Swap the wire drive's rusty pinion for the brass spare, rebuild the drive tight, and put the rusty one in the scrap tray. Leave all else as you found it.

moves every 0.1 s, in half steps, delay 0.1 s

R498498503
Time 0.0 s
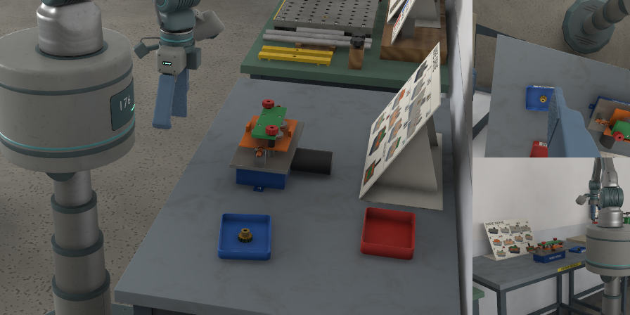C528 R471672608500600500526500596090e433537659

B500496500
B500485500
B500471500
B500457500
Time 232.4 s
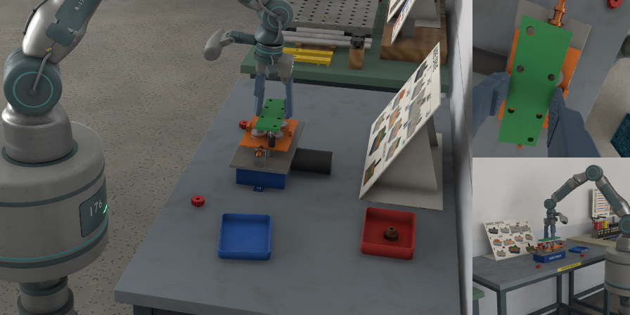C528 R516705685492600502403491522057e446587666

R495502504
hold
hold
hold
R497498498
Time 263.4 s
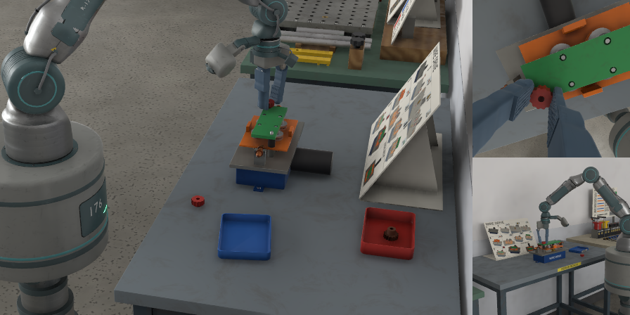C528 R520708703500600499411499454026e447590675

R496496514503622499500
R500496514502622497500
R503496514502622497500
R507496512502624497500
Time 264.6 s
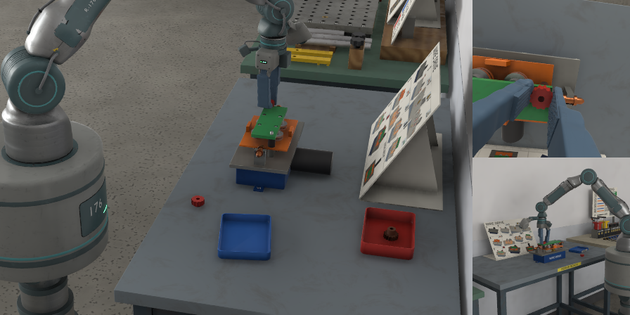C528 R524708707499600501567500574026e450593676

R510496485498622499500
R506496483498622499500
R502496482497622501500
R498496482497624501500
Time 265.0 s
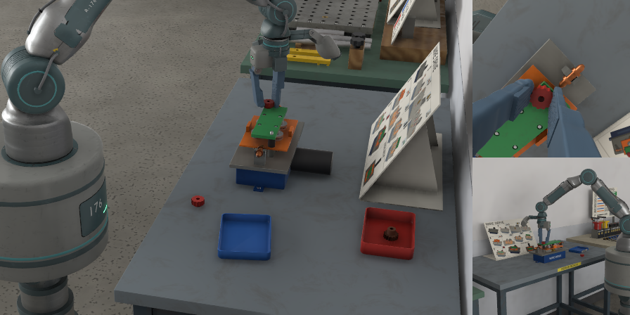C528 R526708705500600501600500506026e450593675

R495496482497624501500
R492496483499622502500
R490496486499614502514
R492496490499574502500
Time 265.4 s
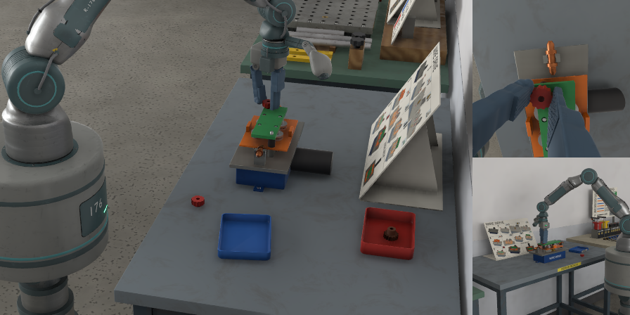C528 R525708702501600501569500427026e449592674

hold
hold
hold
hold
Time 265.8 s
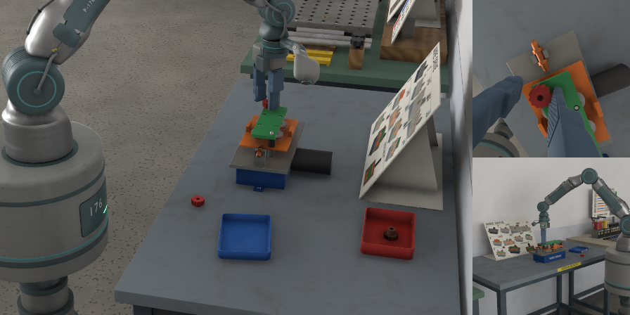C528 R525708702500600500559500419040e449592674

R496498499500500500500
hold
hold
R498496499
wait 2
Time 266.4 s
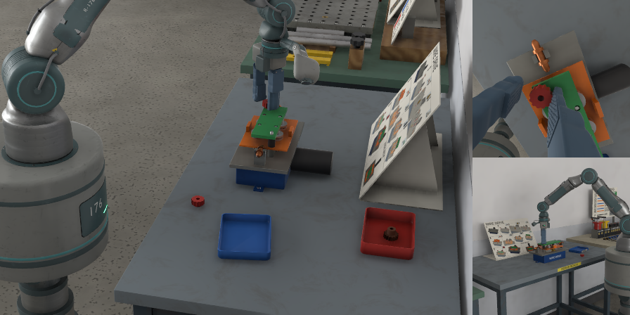C528 R525708702500600500559500419040e449592674

hold
R504498501500454500500
R511496502500406500500
R510498507500384500500
R504498512500384500500
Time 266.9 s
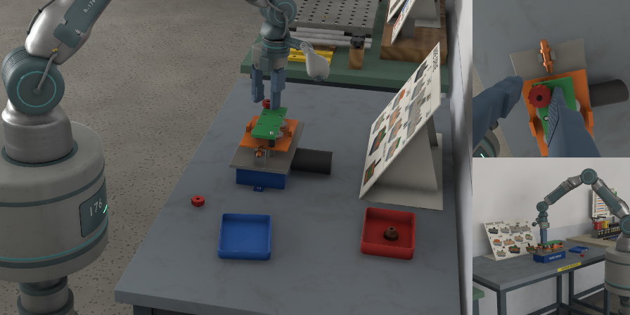C528 R526708702500600500587500451040e451593675

R499496516500384500500
R496496517501384498500
R494496513501384498500
R490496512503384499500
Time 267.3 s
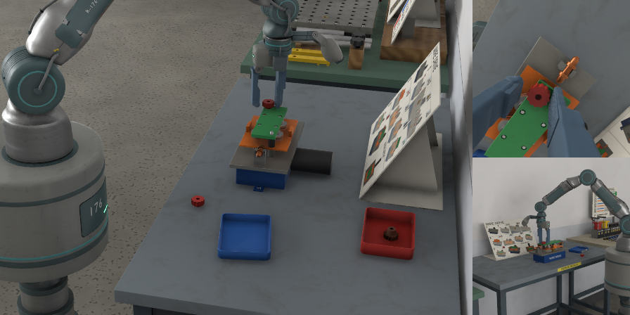C528 R526708706500600500595500532040e451594676

R488496511502386501500
R486496510500386500500
R483496508500384500500
R479496503502384501500
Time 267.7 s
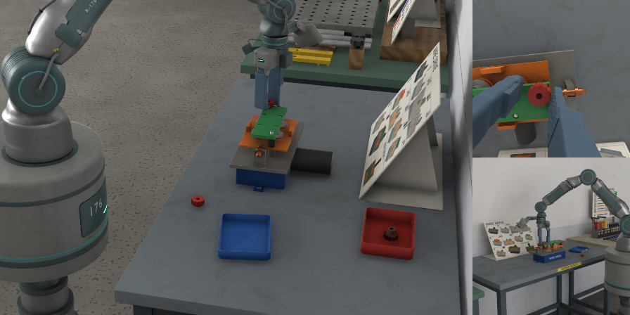C528 R524708709501600500530500595040e449593677

R479498499502384501500
R482498495500386500500
R483498494500386500500
R483496489499384502500
